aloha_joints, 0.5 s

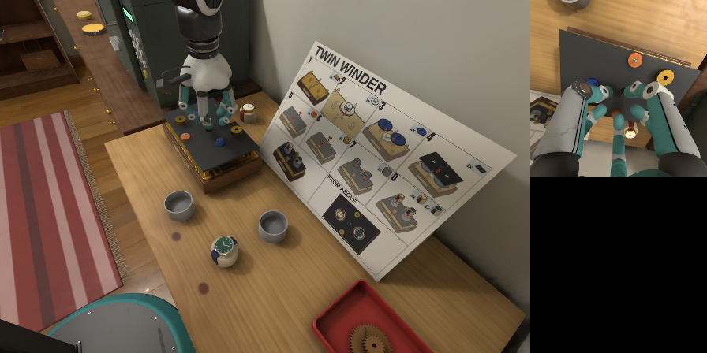R joints -29 51 98 0 31 -30, 532 266 120, 0 0 -100, 52 86 0, 39, tips 0 -28 146, 26 -9 147, 17 22 146, -16 22 146, -27 -9 147. Torso joints 861. Camera 396 -240 505, 33 57 -76, 89 -45 5
[-0.510, 0.888, 1.717, 0.008, 0.533, -0.526, 0.25, 0.000, -0.028, 0.146, 0.026, -0.009, 0.147, 0.017, 0.022, 0.146, -0.016, 0.022, 0.146, -0.027, -0.009, 0.147, 0.861]

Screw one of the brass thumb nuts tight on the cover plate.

[-0.467, 0.885, 1.682, 0.005, 0.570, -1.548, 0.25, 0.000, -0.027, 0.146, 0.026, -0.009, 0.147, 0.017, 0.022, 0.146, -0.016, 0.022, 0.146, -0.026, -0.009, 0.147, 0.861]
